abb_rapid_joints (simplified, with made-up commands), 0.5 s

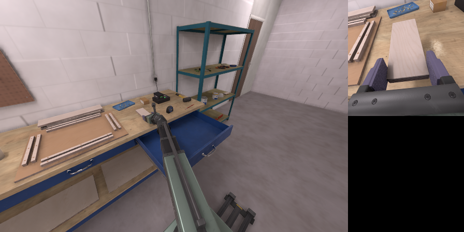R joints 25 89 89 58 -28 119, 753 -241 1012, 97 -1 -24, -1 -100 0, 70. Torso joints 587. Base. Camera 24 112 1490, 65 -55 -52, -65 -76 0
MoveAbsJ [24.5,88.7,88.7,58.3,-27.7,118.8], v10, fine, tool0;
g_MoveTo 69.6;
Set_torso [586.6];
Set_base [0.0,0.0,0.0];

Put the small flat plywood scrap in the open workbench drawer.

MoveAbsJ [24.5,88.6,88.6,57.0,-28.0,119.9], v150, fine, tool0;
g_MoveTo 61.8;
Set_torso [644.4];
